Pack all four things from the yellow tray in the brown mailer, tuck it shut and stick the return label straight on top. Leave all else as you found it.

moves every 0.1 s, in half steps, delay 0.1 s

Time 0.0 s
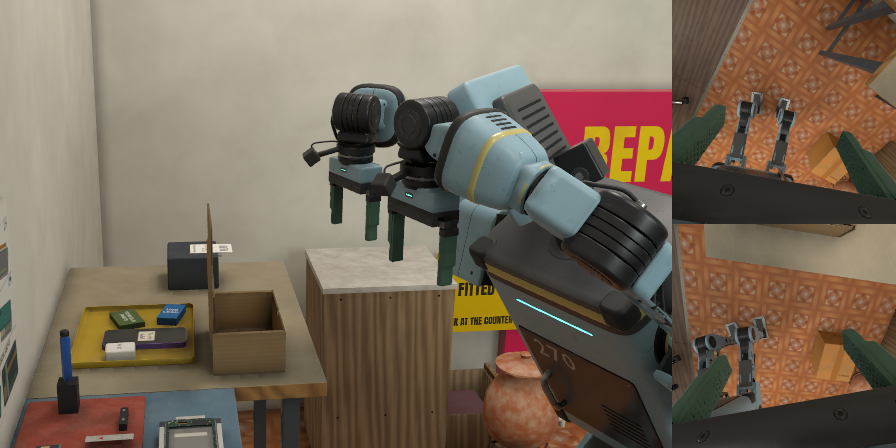C516 R510620649500600499448501586110e545584715 L533607562500600500449500586110e586580513

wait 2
R498500504
R496502508498498502500
R492502512496494502500e504514512
R491504518496492504500e509516516
R487506523494490504500e509522520
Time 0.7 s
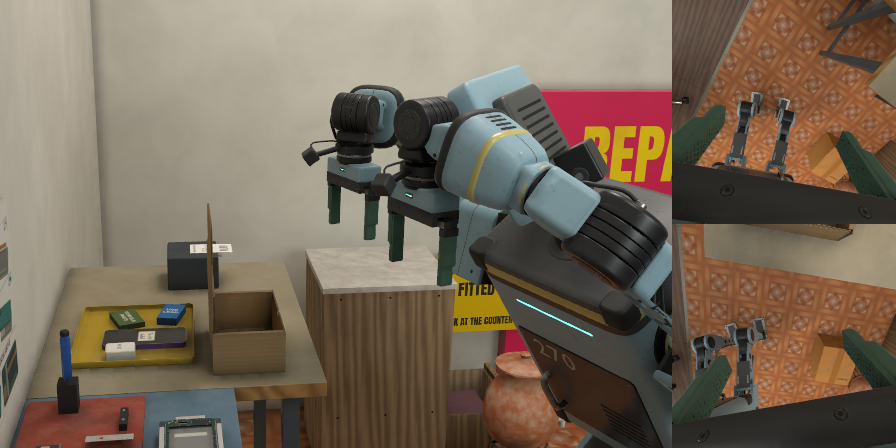C516 R509621651499600498446501584110e545586717 L533607562500600500449500586110e586580513

R485508525494488506500e505530522
R485510527494486506500e505536524
R483512529494484506500e505540524
R481516527494482508500e501546524
R479518523494478510500e497550522
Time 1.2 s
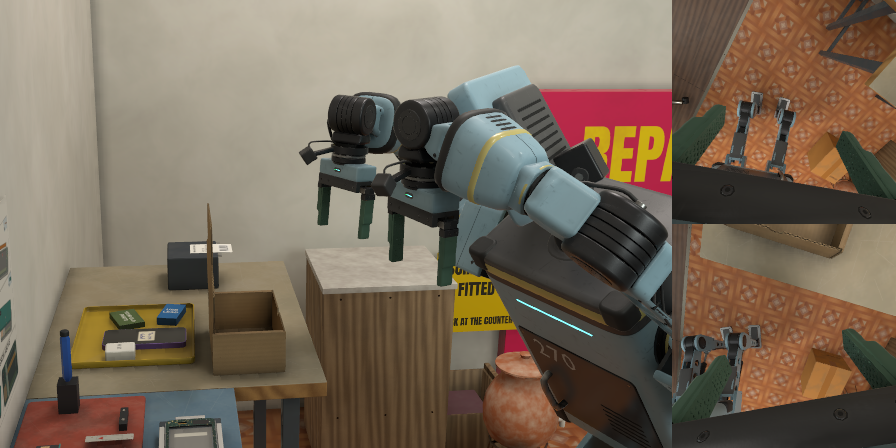C516 R504623658494599491435503576110e547595723 L533607562500600500449500586110e586580513

R479520521494474510500e495552520
R479522515494472510500e491554516
R476524507494470510500
R474524501496468512500e480554505
R474522495499466514500e476550499
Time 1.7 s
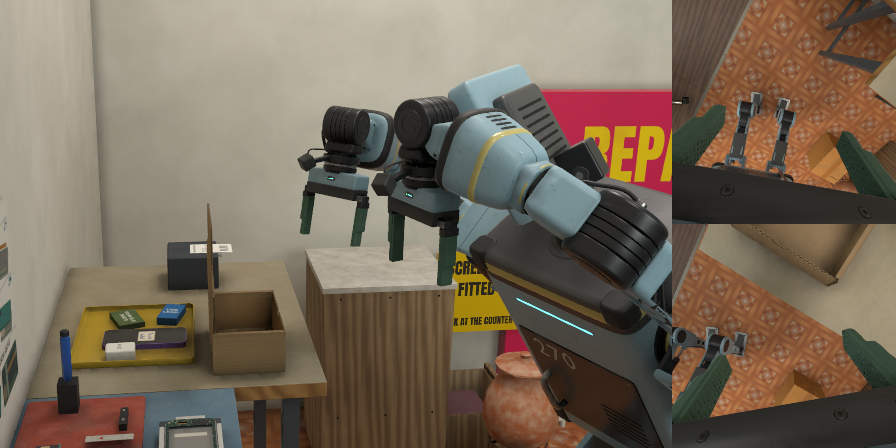C516 R498629662487598483417499556110e545610728 L533607562500600500449500586110e586579513

R474520489501462514500e470550495
R475516481503462516500e463542487
R475514475503462516500e461536483
R475510469505462518500e459532480
R477504467507464518500
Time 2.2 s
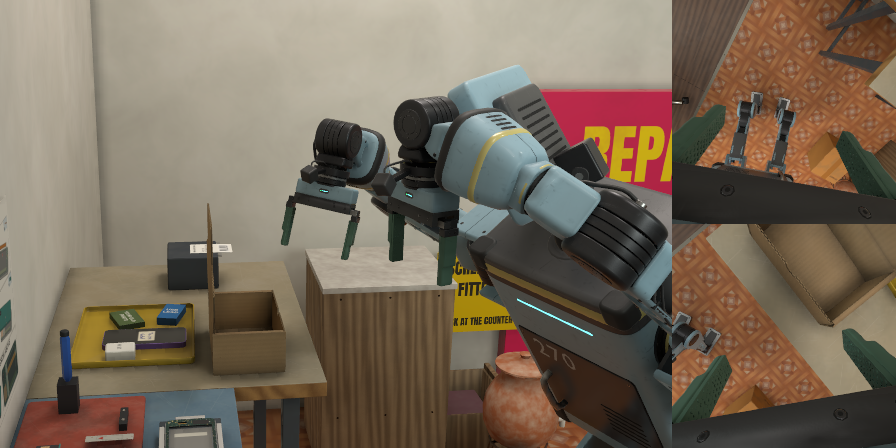C516 R491634657480595478404486523110e536622726 L533607562500600500449500586110e586580513

R479500465507464518500e463522473
R481496465509466518500e467510477 Le500500500
R483494467509468518500
R485490465511468520500
R487490468511474518500e471502475
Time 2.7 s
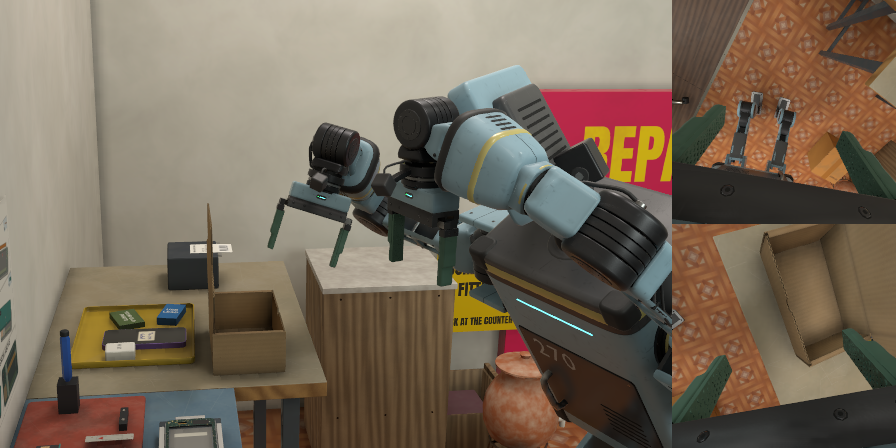C516 R486633648472593477406469490110e526627719 L533607562500600500449500586110e586580513

R489490474509480514500e479496481 Le500498500
R493490478506482512500e483494485
R495492482506486510500e486498489
R495494486504490508500e492496490 Le500498502
R496498492502494504500e496498494
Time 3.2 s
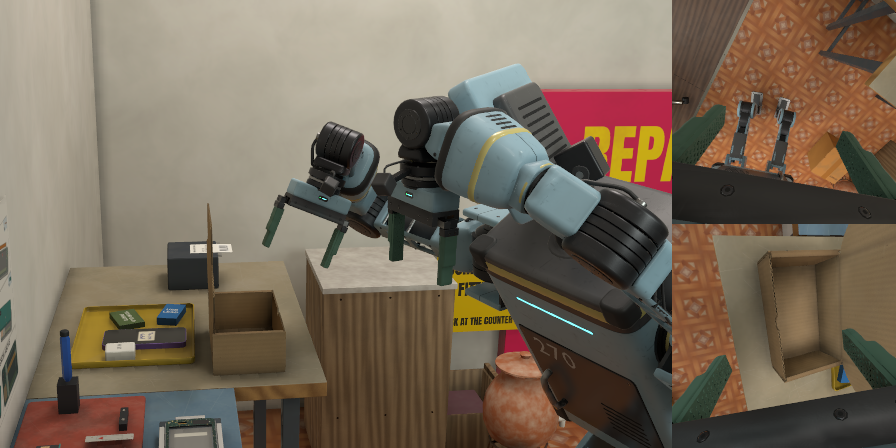C516 R484630641464591478413459471110e520626714 L533607562500600500449500586110e586579513

R498498498e498500496
Re500500500
R500500500500500500500
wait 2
R502494500 L500494500e494506498
R502482500e496492496 L502482502e486508499
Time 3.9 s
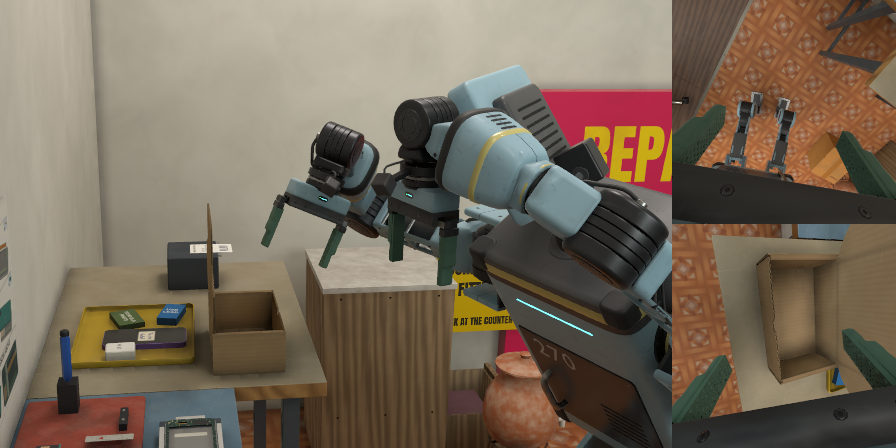C516 R483630641464591478414458469110e519626713 L533607562500600500449500586110e586579513

R500468500e494484492 L502470502e484500499
R500456500500500502500e492476488 L500458500e486486503
R502448500e489472484 L500448500498500502500e488476508
R502446500e489470484 L500446502e492472510
R500450500e492466488 L500450502e496468510
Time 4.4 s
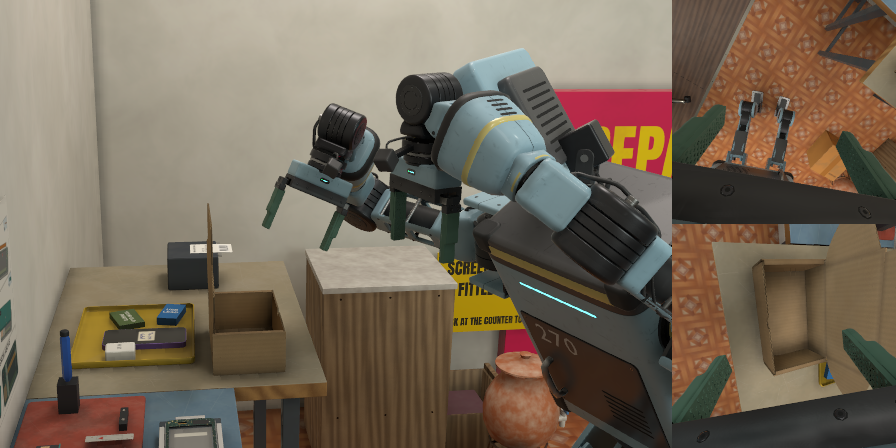C516 R484620641463590478415458469110e517621710 L533597562499600500449500586110e583577514

R498458500e498466494 L500458500e502466506
R500462500e498470494 L502462500e504464504
R500460500e500468496 L500460500e504460504
R500458500e502462496 L500458500e506456506
R500458500e502464496 L500460500e506458506
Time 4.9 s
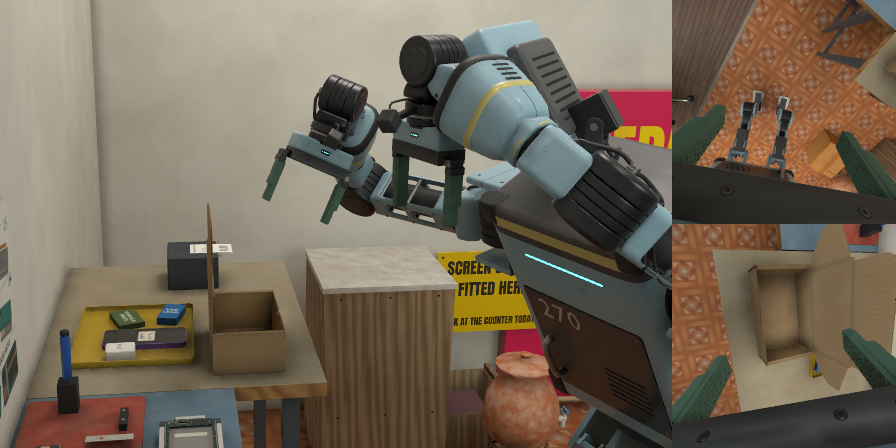C516 R484608641463590478415458469110e516612708 L533585563499600500449500586110e583567516

R500460500e502466496 L500460500e506460506
R500460500e502466496 L500460500e506460506
R500466500e506466500 L498466498e506462504
R498482498e508472504 L496482498502500498500e504472500
R498498498 L496498498
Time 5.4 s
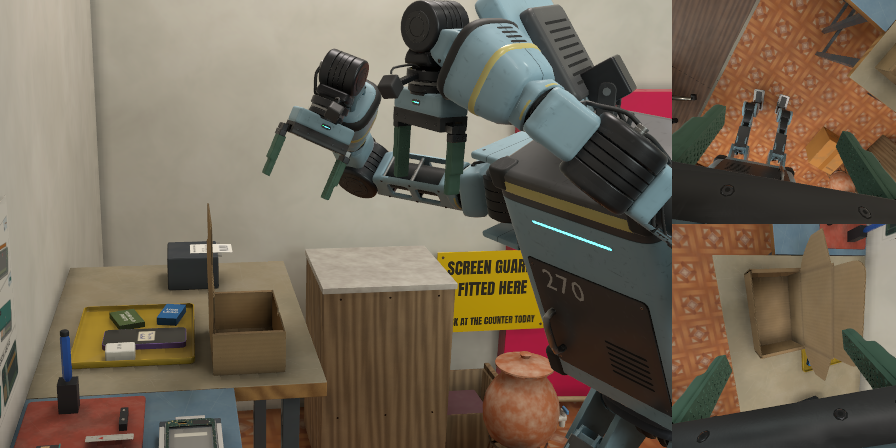C516 R484597641463590478415458469110e516602707 L533574563499600499449500586110e585556517

R498504500500500498500 L498504498
hold
hold
hold
hold
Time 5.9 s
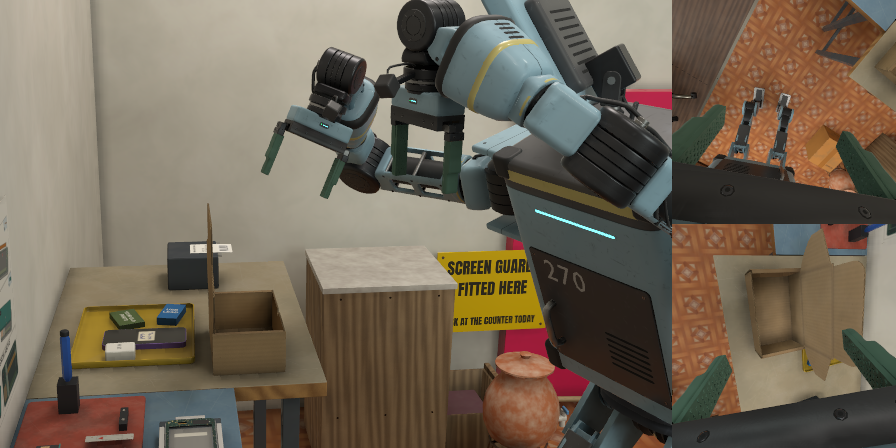C516 R483597641464591478414459469110e517600707 L533574562500600500449500586110e585555517

B501498500
B503494501
B505489502
B508484502
B510480502
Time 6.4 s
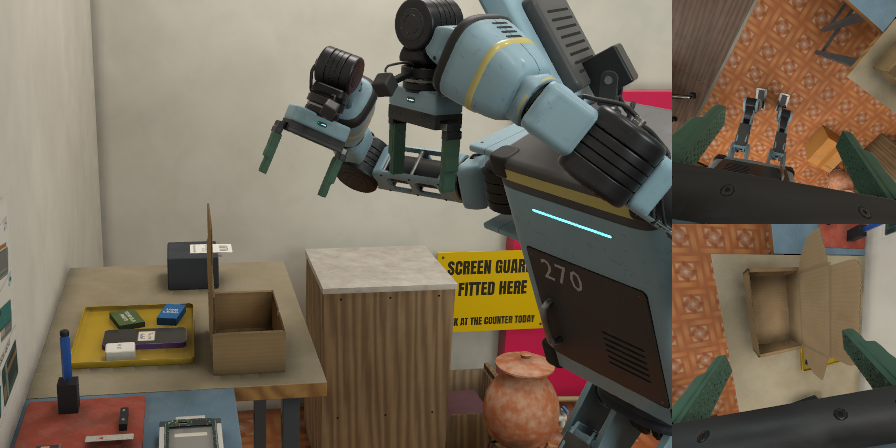C516 R481597641464591478415458469110e515600708 L531574563500600500448499586110e583555518

B512476503
B513473503
B514470503
B515468504
B517466505
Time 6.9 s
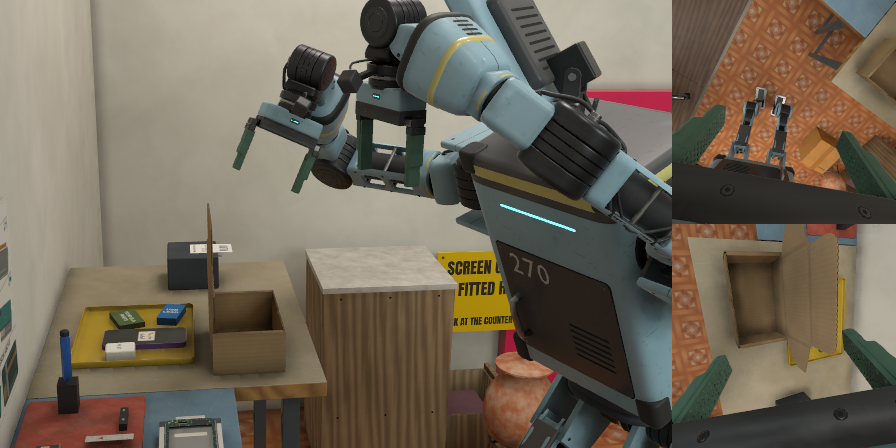C516 R468597648464591478415458468110e501600715 L519574571500600500448500585110e571555526

B518464505
B518463504
B518463504
B518463504
B517464505
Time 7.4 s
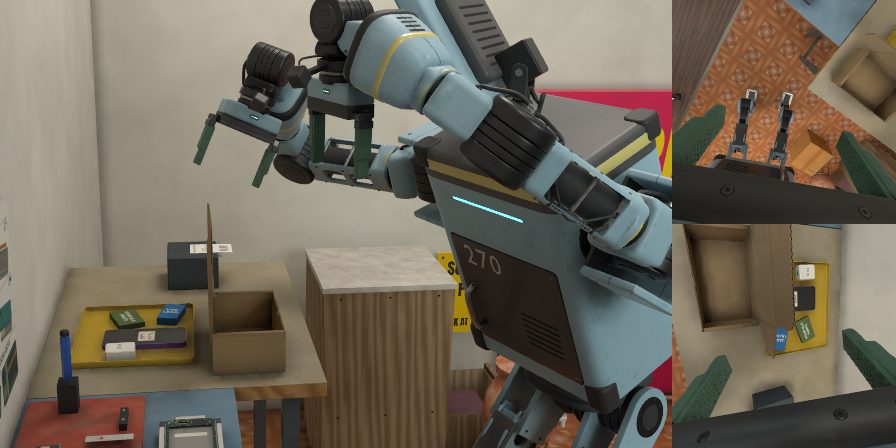C516 R449597658465591477415458467110e481600725 L501574581500600500446500584110e554555537

B517466505
B516468504
B514470503
B513473503
R502498500 B512476503
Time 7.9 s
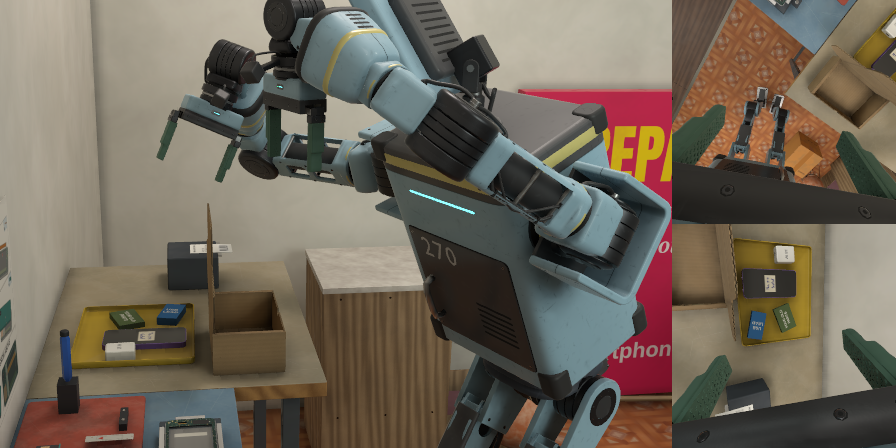C516 R431597666465591476416459465110e462600734 L484574590500600500445500583110e538555547

B510480503
B507484502
B505489501
B503493501
hold
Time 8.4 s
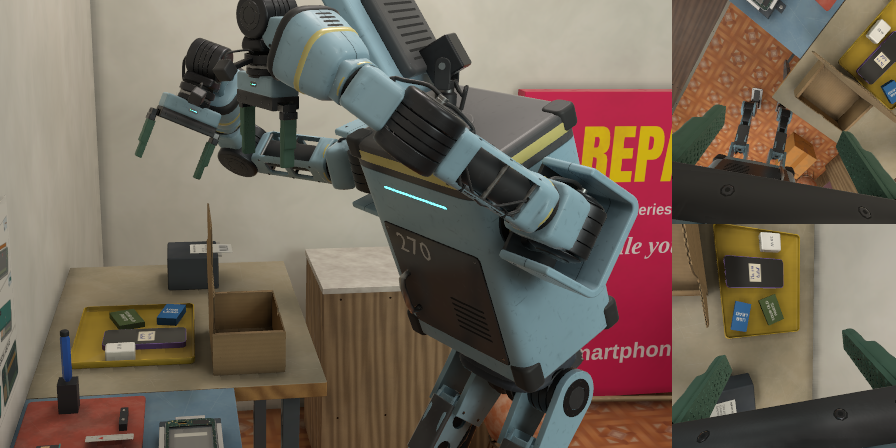C516 R421597671465591476416459465110e451600739 L475574595500600500444500583110e529555552

hold
hold
hold
hold
R498504498502498500500 L502502498
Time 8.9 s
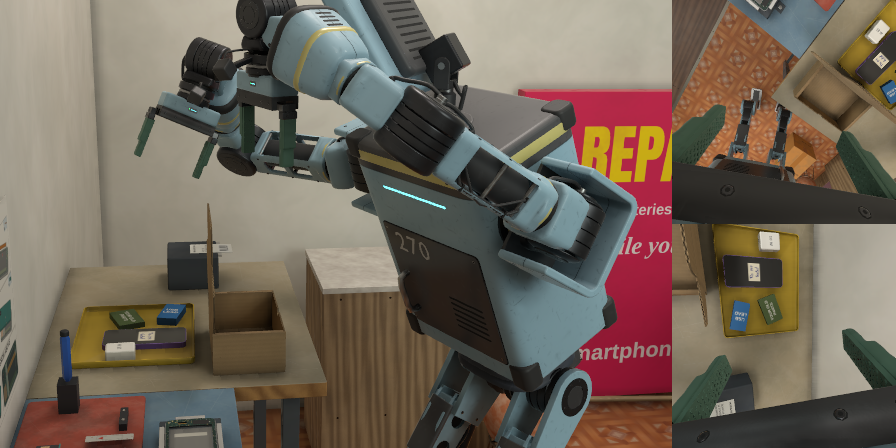C516 R421597670465591476416458465110e450600739 L475574595500600500444500583110e529555553

R497524484506488498500e498498498 L521512479500494500500e525492469
R495548466512476494500e498494496 L540524458500486500500e552484444
R492566456518466489500e491492486 L556536442500476500500e573476429
R492574452522458487478e485494475 L566542435502472500500e583484425
R492576452521452485500e481502465 L567544433502468498500e579504425
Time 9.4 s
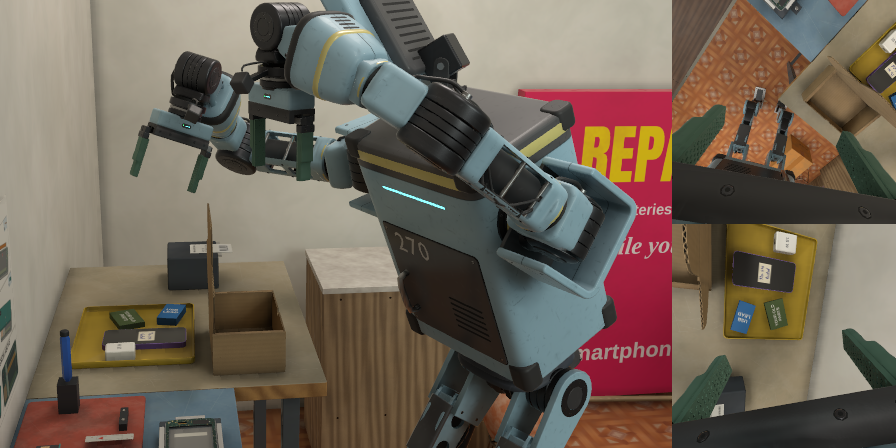C516 R419606665473594479422466448110e449599737 L482579588499600500436500577110e539552542

R492576454519450485500e478506461 L565548433500468498500e571518431
R490574454515452485500e480510457 L563544433500468500500e574524435
R492576458515452483500 L565546433500468500500e576528439
R494576458513450483500 L567544433500468498500e578528447
R494578460511450482500 L567544433500466498500e580530453
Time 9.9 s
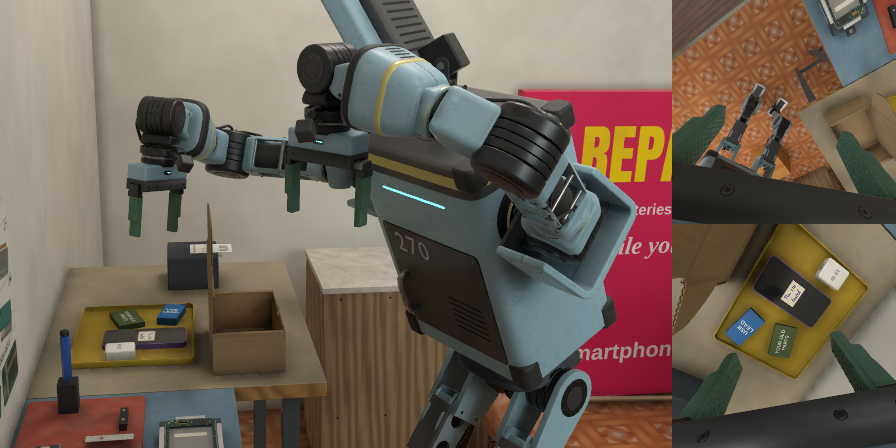C516 R417627652495599489451488413088e444602726 L500591569499600500416499554110e560556523

R495580464507450482500 L566542435500466500500e584534457
R495582468505452480500 L568540435500468498500e587536463
R495584474503452478500 L571538433500468498500e591540468
R497580478501454480500 L571532433500468500500e593540476
R499570484501464484500 L573526433500468500500e593540484
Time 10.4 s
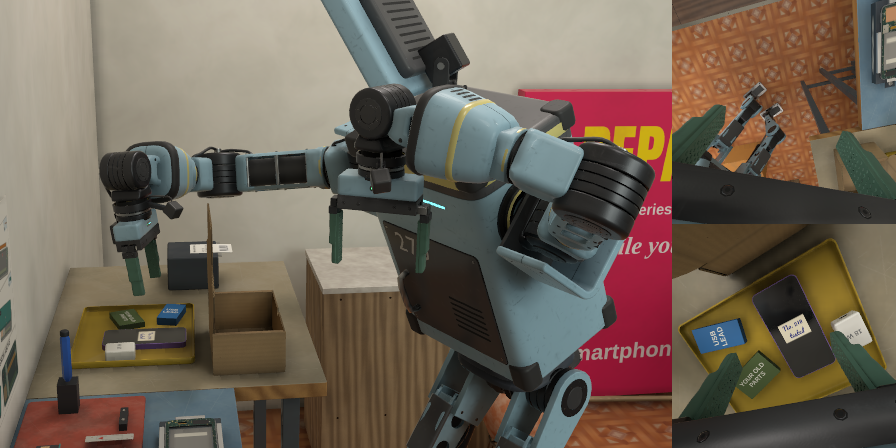C516 R416649643517599499496500400088e440610711 L519603551500600500403500524110e584566512

R500556492500474490500 L575524433500468498500e594544490
R500532498500486496500 L577522433500468498500e592544498
L576520435500468498500
L576518435498468500500
L576520437498472498500
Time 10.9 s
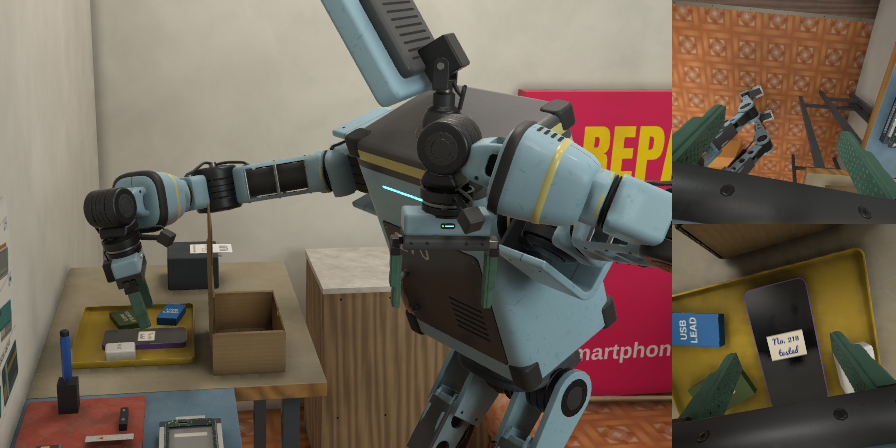C516 R416662640525597505517500401088e440615705 L539609532500600501400500494110e610578510

L562514448500478498500
L544508460500486500500
L523504479500494500500
hold
hold
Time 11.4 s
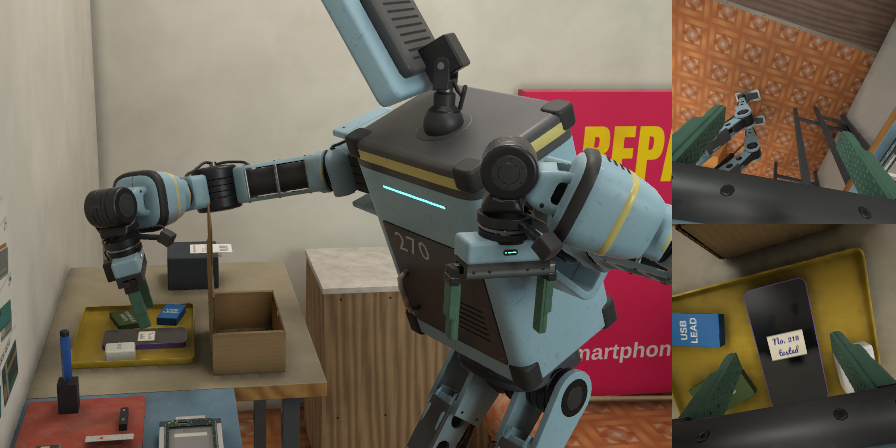C516 R416662640525597505517500401088e440615706 L554613519500600501403500476110e625588514

L498500500
R500502500500500498506
R502518500
R504536500
R502542500
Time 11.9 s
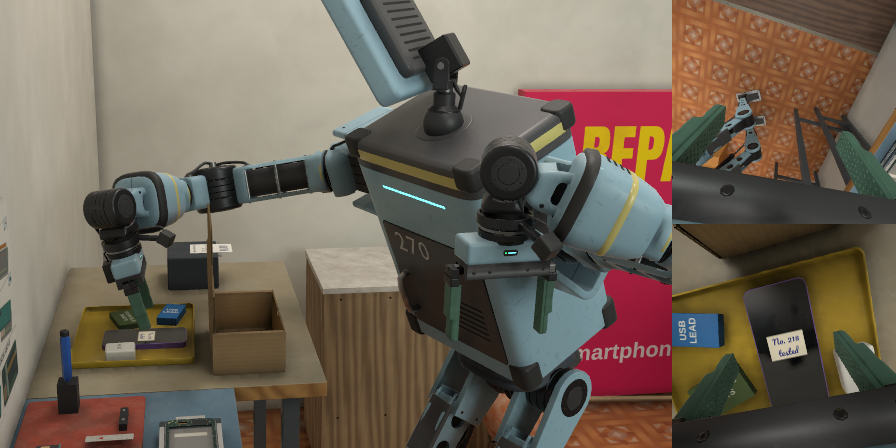C516 R416663640526596504516500401094e440615705 L554613519500600500403500476110e625588513

R500538500
R500530500
R500520500
hold
hold
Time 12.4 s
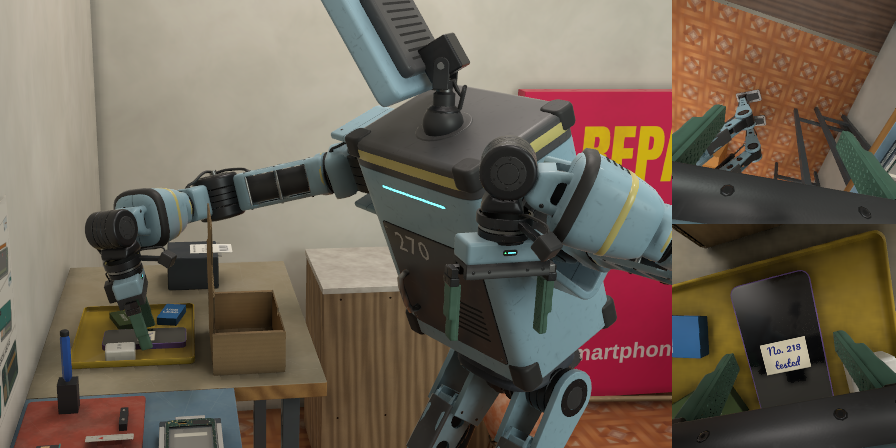C516 R416672640526596505517500401094e441619705 L554613519500600500403500476110e625588513

R500500500498500500460
R500500500500500500460
R500500500500500500460
R500500500500500500460
R500500500500500500490
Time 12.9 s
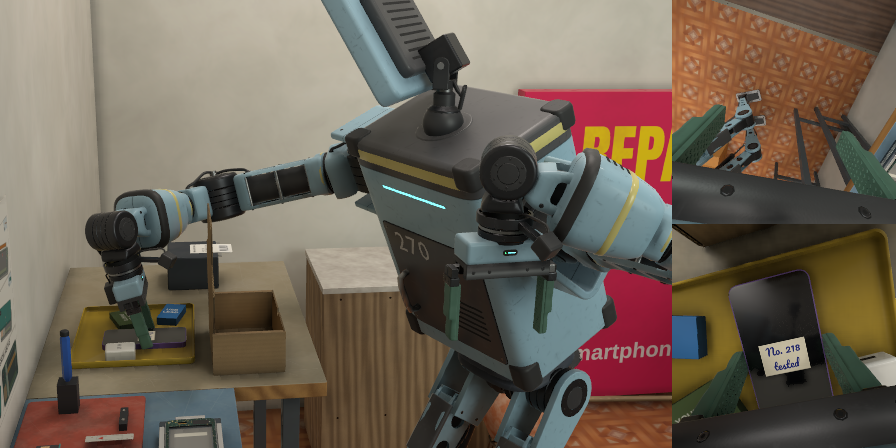C516 R417672640526596504517500401074e441619705 L554613519500600500403500476110e625588513

R500500500500500500490
R500500500500500500490
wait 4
R500468500
R500436500500502500500
R500410498500512502500e492458506
R500398498502522504500e490442510
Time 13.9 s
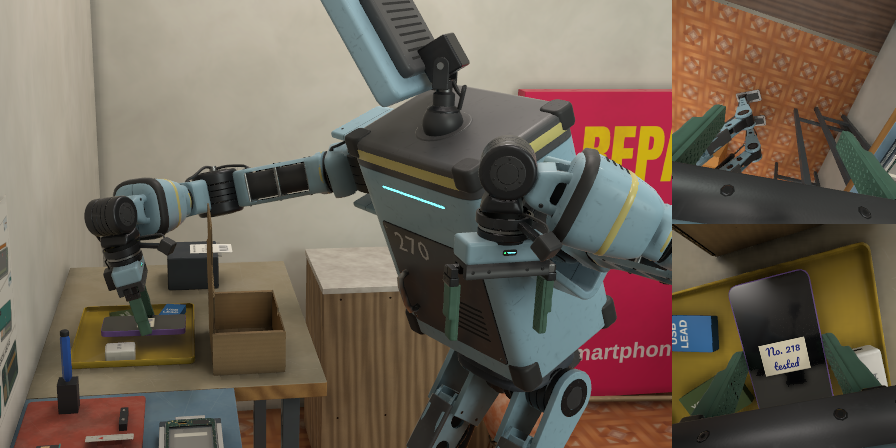C516 R416664640526597504515500401074e440617706 L554613519500600500403500476110e625588513

R500388496502532504500e490430510
R502390494502536504500e492430508
R500388494500538504500e496428508
R502392492500540504500e500428506
R506390492500542504500e502430502
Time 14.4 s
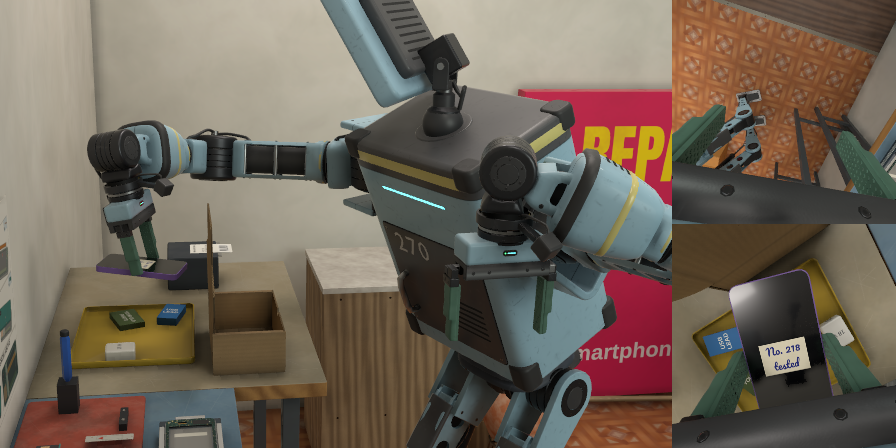C516 R416634639522598497483501402074e438599708 L554613519500600500403500476110e625588513

R512392494500542504500e506434506
R526394495500540502500e508434506
R540400496498540502500e511434514
R562414498498540502500e517444523
R580430499498540500500e515462525
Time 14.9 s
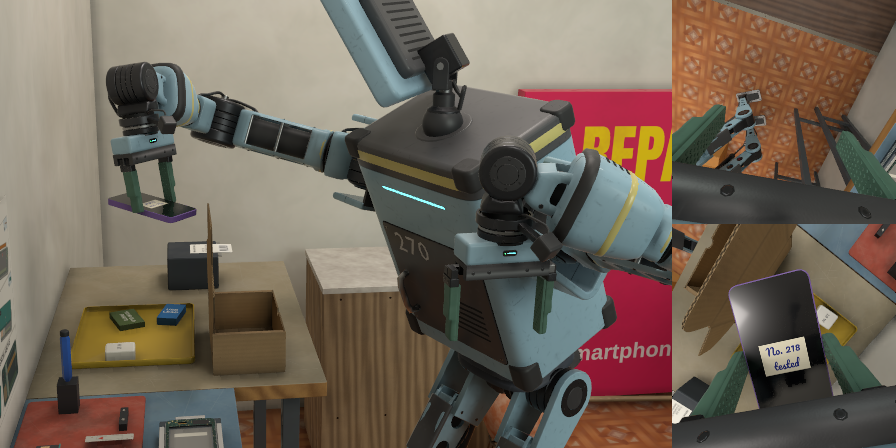C516 R423605638516598489446500416074e440581711 L554613519500600501403500476110e625588513

R594454498498542498500e513478528
R600478500498542498500e513484532
R604498500498540498500e513488534
R604522500496540498500
R594550498496540496500
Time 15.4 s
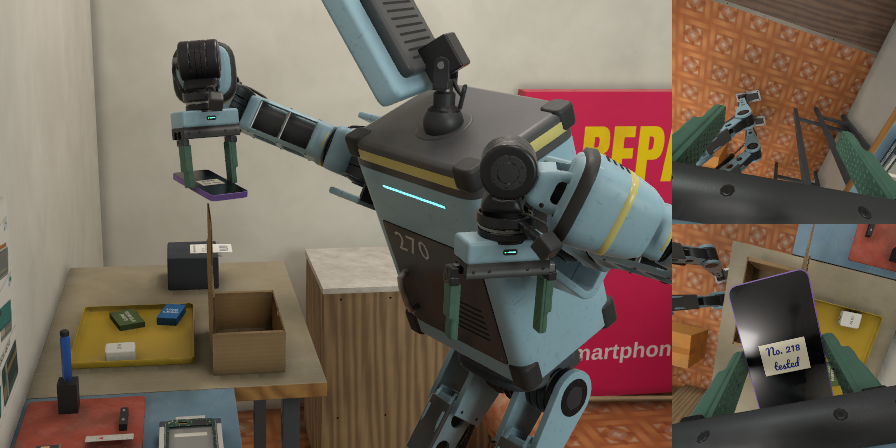C516 R450598638510598482418498443074e445573719 L554613519500600501403500476110e625588513

R580566497496540496500
R554588494496538494500
R530602491496534496500
R508608490496526496500
R494608488498518498500
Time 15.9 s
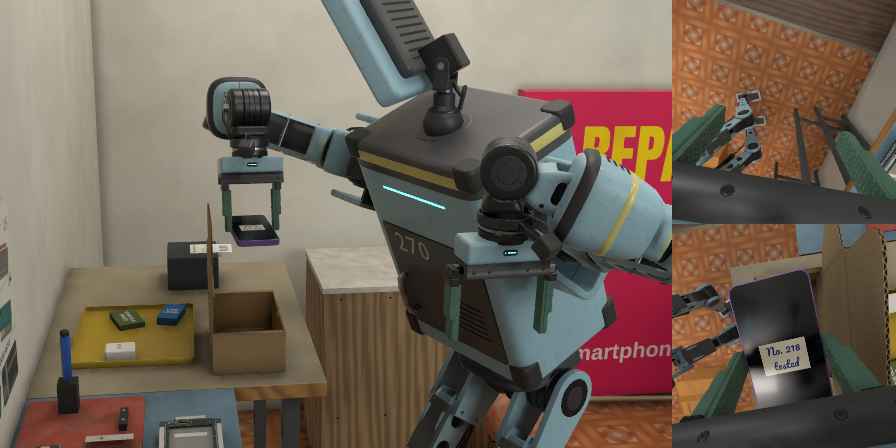C516 R466620636505597476403499475074e445579724 L554613519500600500403500476110e625588513

R486608489498512498500
R482604491
R484588495500502500500e496536500
R490566496e498522494
R496534498e498512500
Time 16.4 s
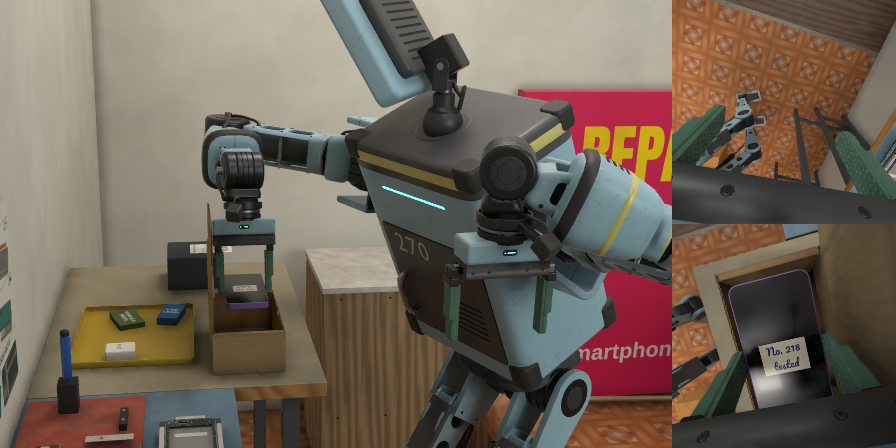C516 R462647634505596474401500483074e443592724 L554613519500600500403500476110e625588513

R498510500e500502500
hold
hold
R502524500
R504548500
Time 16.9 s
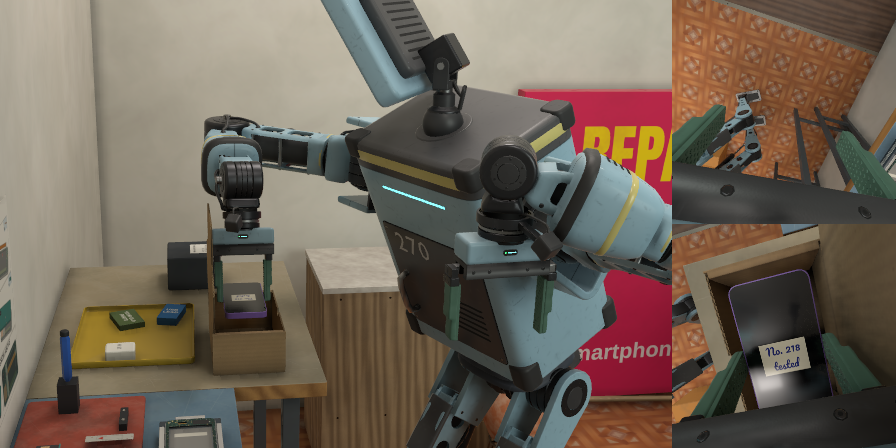C516 R462650634504596474402500483074e443593724 L554613519500600500403500476110e625588513

R504564500
R500568502502500502500
R500562502
R500548500
R500536500
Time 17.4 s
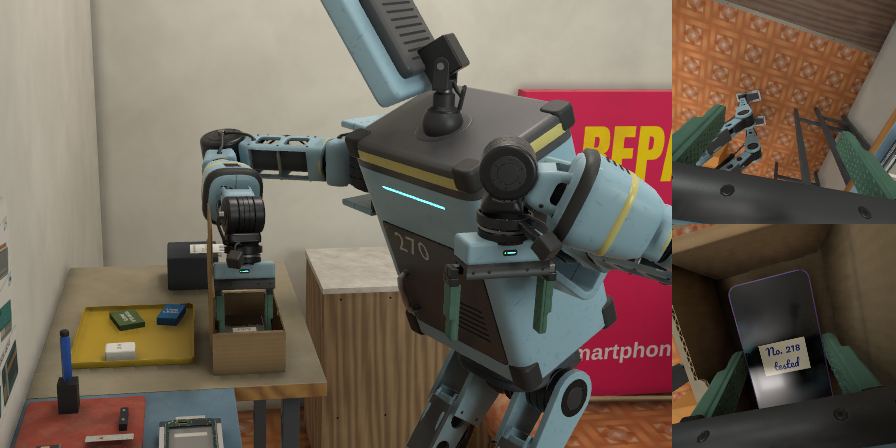C516 R463667634504597475402500483074e442601722 L554613519500600500403500476110e625588513

R500526500
R500516500
R500508502500500500510e500496500
R500504502500500500508
hold
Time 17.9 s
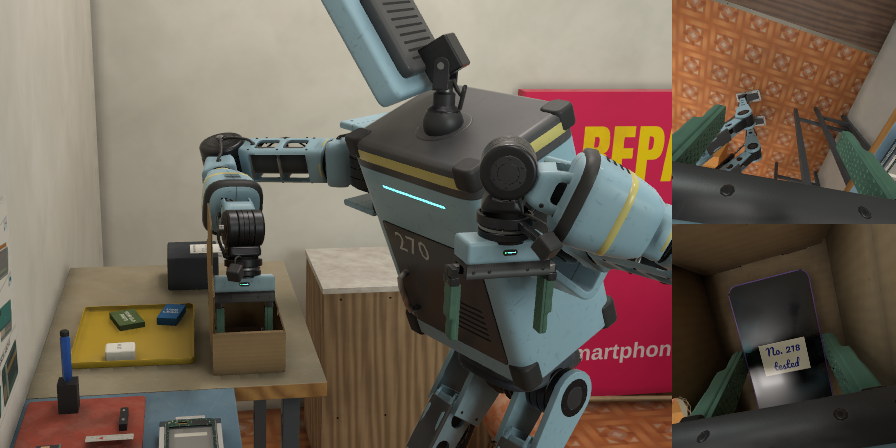C516 R463672634504596474402500483074e442603722 L554613519500600500403500476110e625588513

hold
hold
hold
R500500500
hold
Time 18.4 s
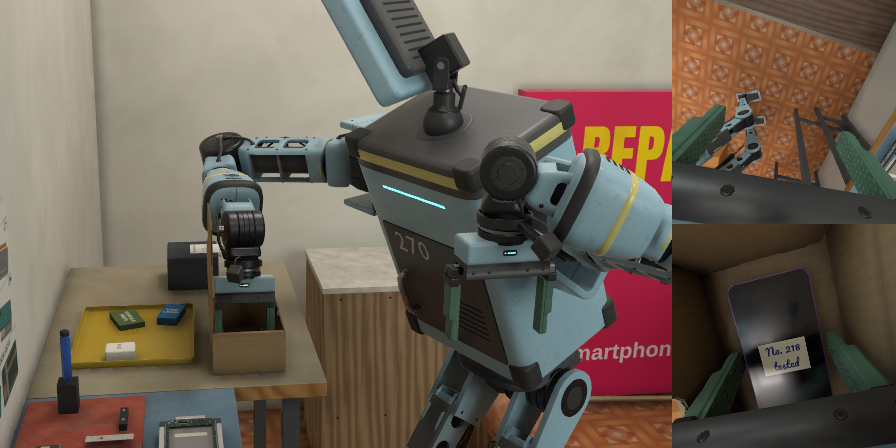C516 R463673634504597474402500482082e442603722 L554613519500600500403500476110e625588513

hold
R500468500
R500436500
R502414506
R505406518
R505406534498496498500
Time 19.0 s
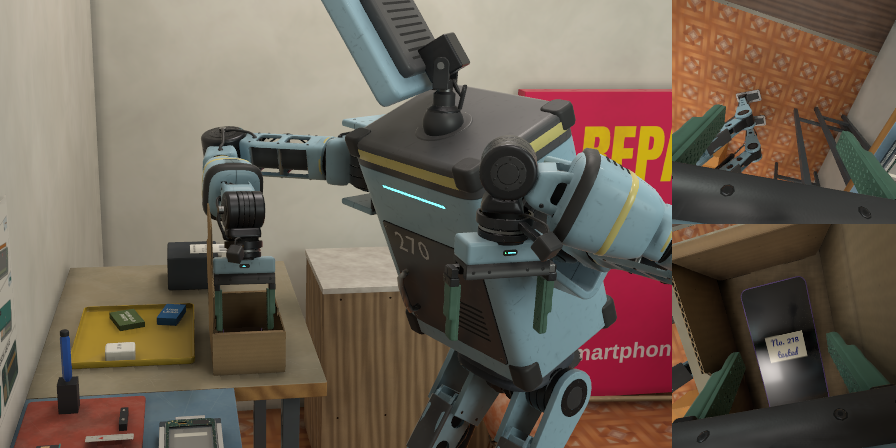C516 R463661634504597474402500483082e443598724 L554613519500600500403500476110e625588513

R508412550496492496500e532464563
R508416558494488496500
R508418560492484496489
R499422564492482494500
R485428567490482494500
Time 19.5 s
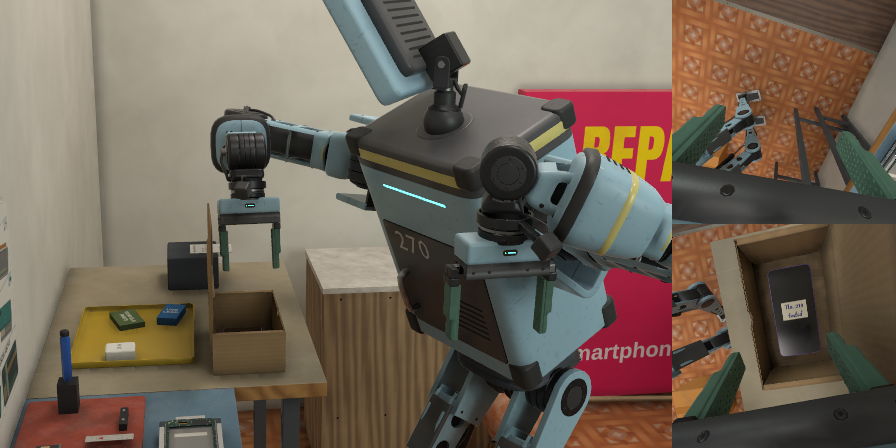C516 R464637648508595471403500474076e452591741 L554613519500600501403500476110e625588514

R465444569490482496500
R445462568490482496500
R426484561490482496500
R416502553490484496500
R409518540492488496500
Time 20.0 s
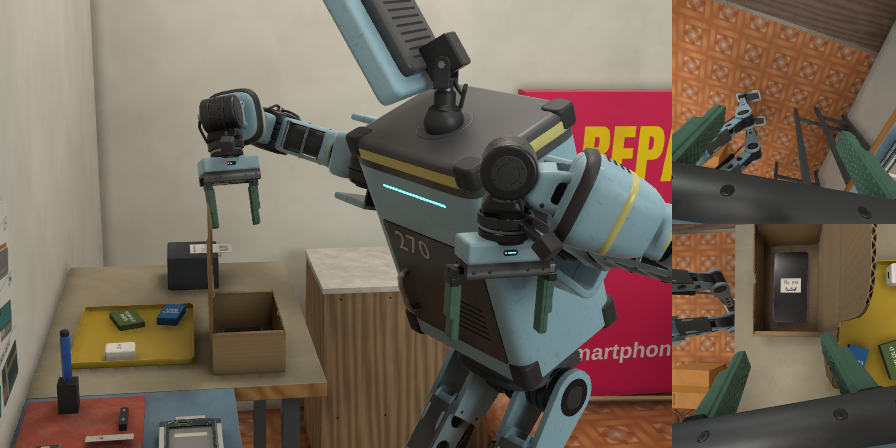C516 R452623666517592464409501458071e466593757 L554613520500600501403500476110e625588514

R407526528494490498500
R406536512496494500500
R406544496
R409552484
R413556477
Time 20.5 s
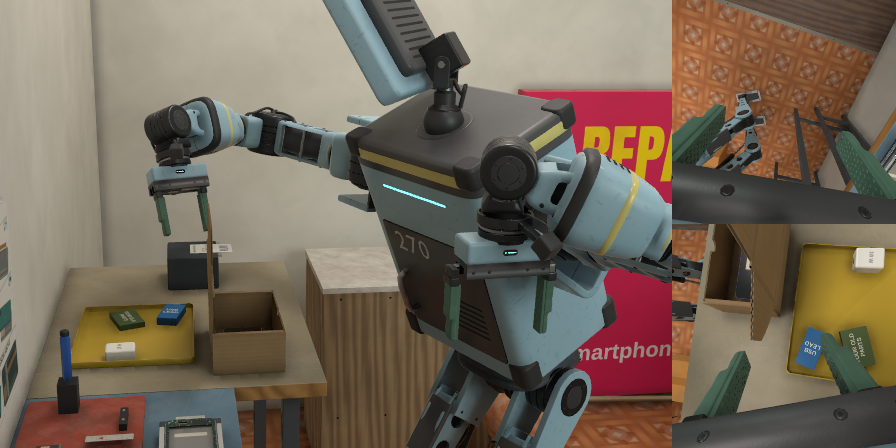C516 R427631671523589460413500451071e463595754 L554613520500600500403500476110e625588514

R419564473e454500448
R427570471
R435576473
R443582476
R461574483 L500500500
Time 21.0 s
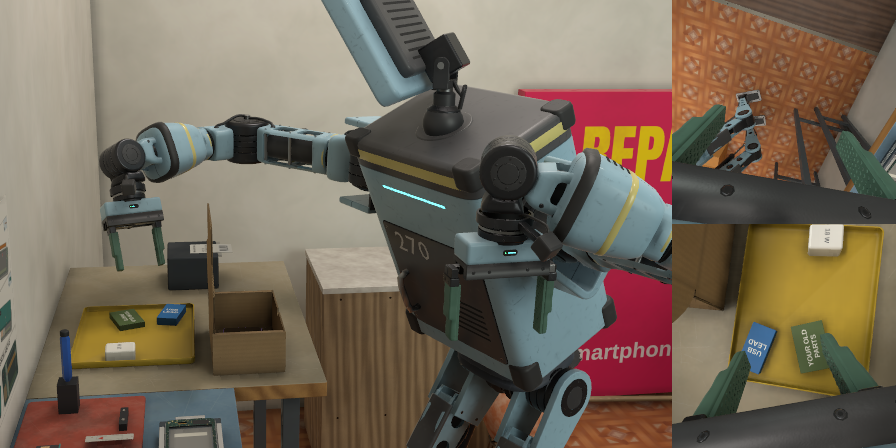C516 R407649665523589460413500451071e451596740 L554613519500600500403500476110e625588513

R478558489
R490532494
R498512496
hold
hold
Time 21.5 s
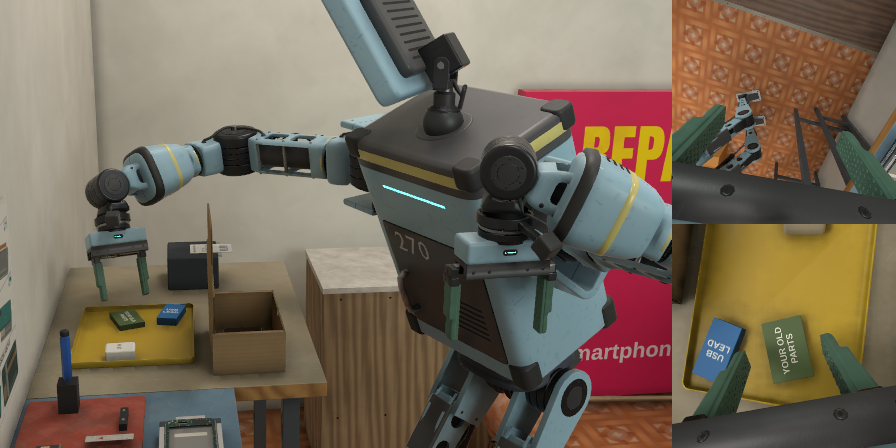C516 R401661662522589460413500451071e447600734 L554613519500600500403500476110e625588513

R502518500
R502536500
R500542500
R500538500e496506492
R500530498
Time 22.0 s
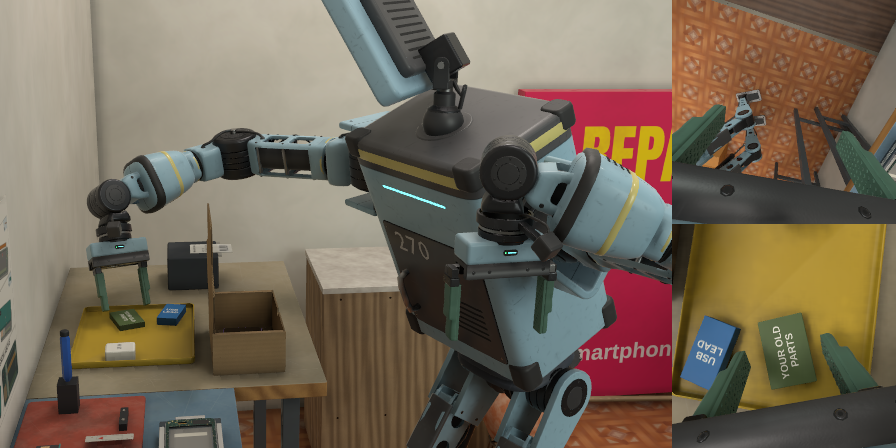C516 R401667662522589460413500451071e447602733 L554613519500600500403500476110e625588513

R500518498
R500512500
hold
hold
R500498500500500500460
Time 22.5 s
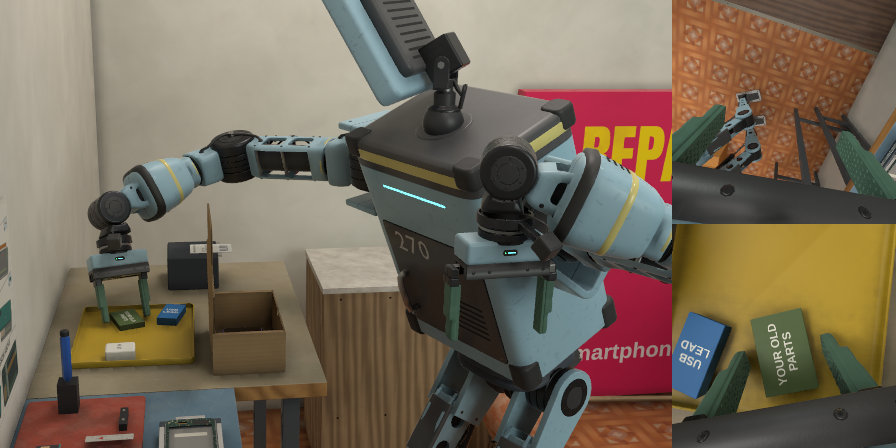C516 R401672662522589460413500451071e447603732 L554613519500600500403500476110e625588514

R500498500500500500460
R500500500500500500460
R500500500500500500460
R500500500500500500490
R500500500500500500490
R500500500500500500490
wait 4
R500470500
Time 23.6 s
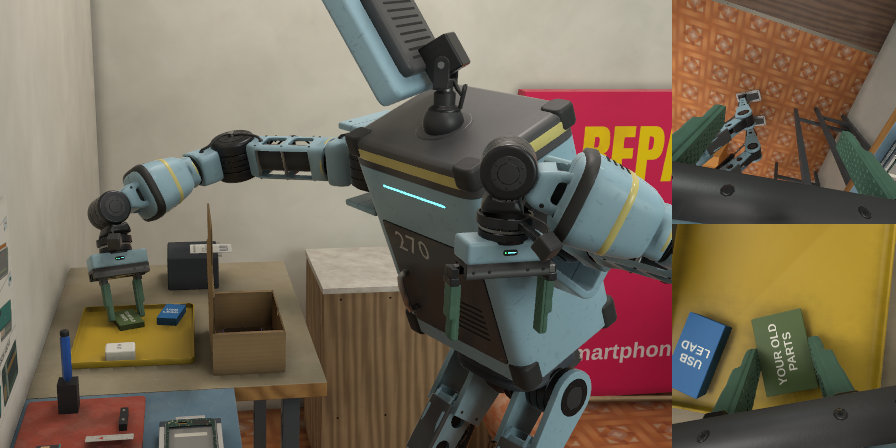C516 R401672662522589460413500451048e447603732 L554613519500600500403500476110e625588514

R502438500
R506414498
R514404493500502500500
R522400489500506500500e509466518
R532402487500508500500
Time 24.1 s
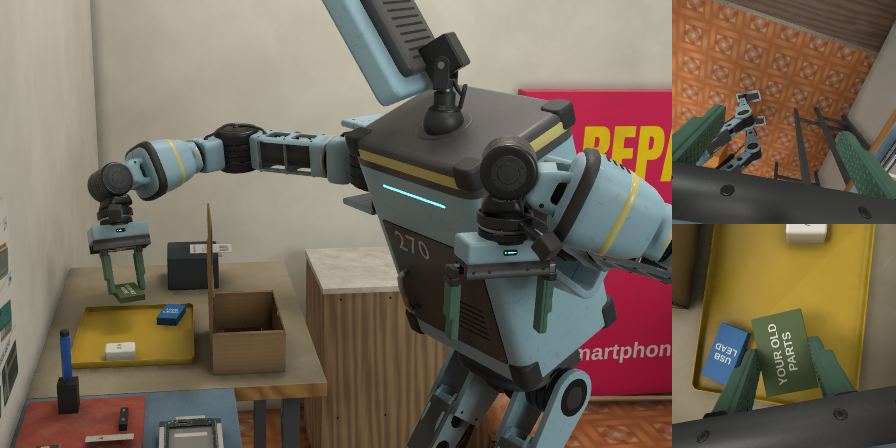C516 R402655661521589460412499452048e448598735 L554613519500600500403500476110e625588514

R537402483500508500500
R541402480500510498500
R547406478502510498500
R551410478502510500500
R557414478500510500500e506474510
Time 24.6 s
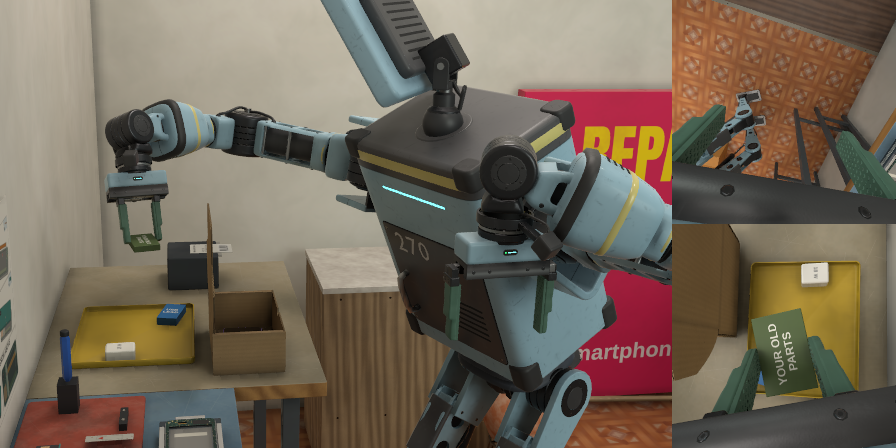C516 R413628657517590459408499460048e451591740 L554613519500600500403500476110e625588513

R563418480498510498500e508474506
R569424479500510498500e506478504
R575432477500510498500e504478500
R585448473500510498500
R593466470500510500500
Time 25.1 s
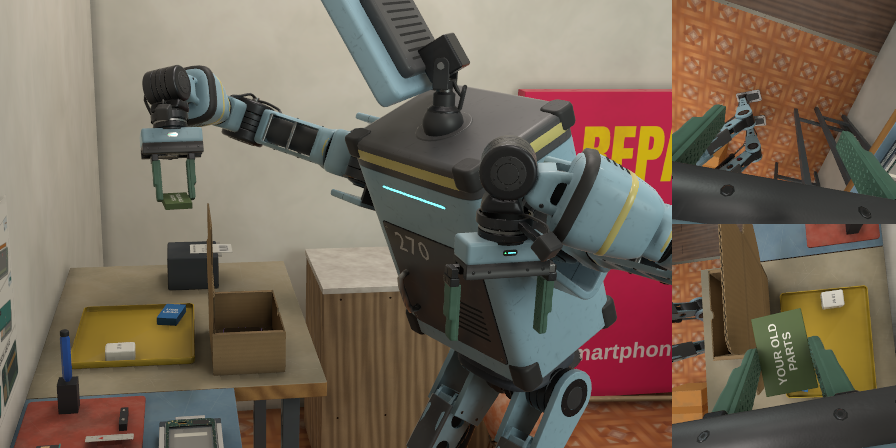C516 R431606651513590458405499470048e453585741 L554613519500600500403500476110e625588513

R597490468500510500500
R597512466498510498500
R591536464498508498500
R579556465500508498500
R559574464500506498500e489500484
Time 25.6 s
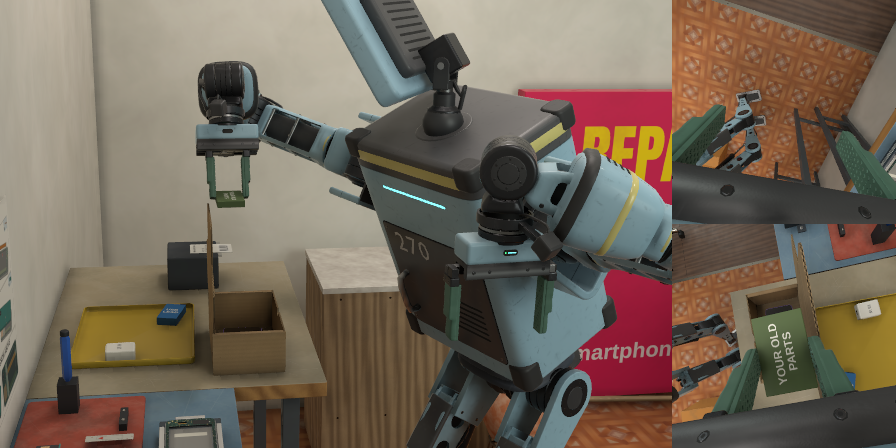C516 R457605643508589456402499480048e453582740 L554613519500600500403500476110e625588513

R539588462
R519596465
R501604470500502500500
R491606472
R487600474
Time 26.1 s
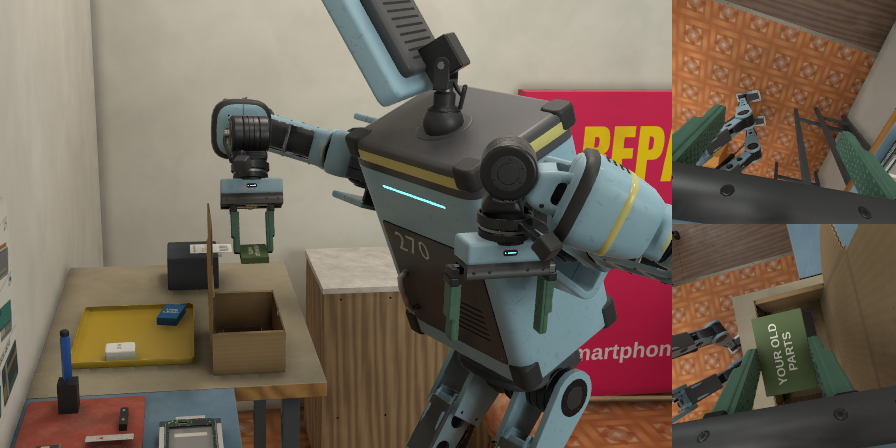C516 R466629633508589456402500483048e448586734 L554613519500600500403500476110e625588513

R487584480e487528480
R489564486e491516486
R494536494
R498512498
hold
